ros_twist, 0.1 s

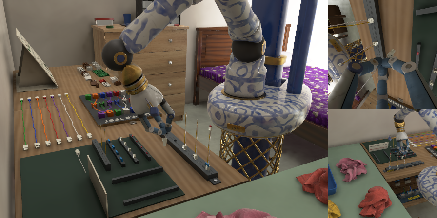R 433 -103 83, -42 27 -86, 24 -88 -40, 0, tips 0 -8 147, 5 3 144, -7 4 146. Camera 1073 298 430, -79 -50 -36, -54 84 1

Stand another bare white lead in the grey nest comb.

twist: {linear: {x: -0.139, y: -0.011, z: 0.017}, angular: {x: -0.15, y: 0.78, z: -0.67}}
gripper: {position: 0.000}
thumb: {thumb_x: 0.000, thumb_y: 0.000, thumb_z: 0.000}
index: {index_x: 0.000, index_y: 0.000, index_z: 0.000}
middle: {middle_x: 0.000, middle_y: 0.000, middle_z: 0.000}
